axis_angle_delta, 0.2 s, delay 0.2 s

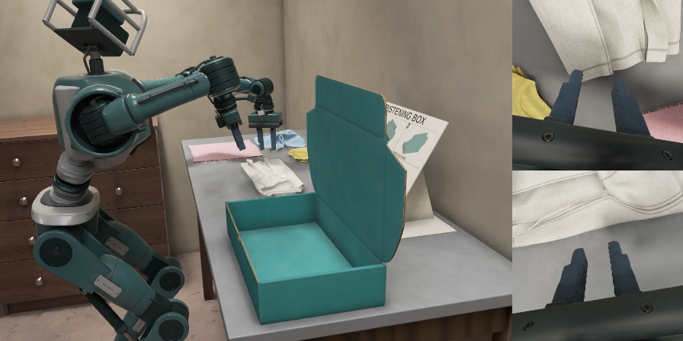R 431 23 118, 29 0 -96, 0 -100 0, 25. L 552 176 65, 6 1 -100, -85 53 -4, 33. Base. Camera 187 -1486 497, 18 94 -29, 98 -20 -4

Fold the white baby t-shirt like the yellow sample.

right position: -0.1 3.7 -0.8; rotation: 0.45 -0.89 -0.06 0.6
left position: 0.9 -0.1 0.0; rotation: 0.07 -0.04 -1.00 12.9; gripper: 2.4
base: 0.0 0.0 0.0
